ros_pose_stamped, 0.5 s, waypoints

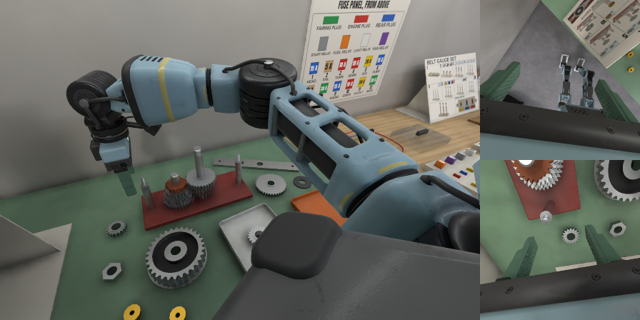R 606 -242 145, 1 -1 -100, -86 50 -2, 71. L 425 261 398, 0 0 -100, 0 -100 0, 110. Base. Head -54 36. Camera 154 -70 494, 48 -65 -58, -81 -59 0
right_pose: {position: {x: 0.6062, y: -0.2422, z: 0.1447}, orientation: {x: -0.498, y: 0.867, z: -0.009, w: 0.002}}
right_gripper: {position: 0.0709}
left_pose: {position: {x: 0.4253, y: 0.2611, z: 0.3983}, orientation: {x: 1.000, y: 0.000, z: 0.000, w: 0.000}}
left_gripper: {position: 0.1100}
base: {forward: 0.0000, left: 0.0000, turn_left: 0.000}
head: {pan: -0.937, tilt: 0.624}

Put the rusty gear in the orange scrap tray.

right_pose: {position: {x: 0.5716, y: -0.3383, z: 0.1394}, orientation: {x: -0.498, y: 0.867, z: -0.008, w: 0.000}}
left_pose: {position: {x: 0.4253, y: 0.2607, z: 0.3984}, orientation: {x: 1.000, y: 0.000, z: 0.000, w: 0.000}}
base: {forward: -0.0001, left: -0.0001, turn_left: 0.000}
head: {pan: -0.936, tilt: 0.624}
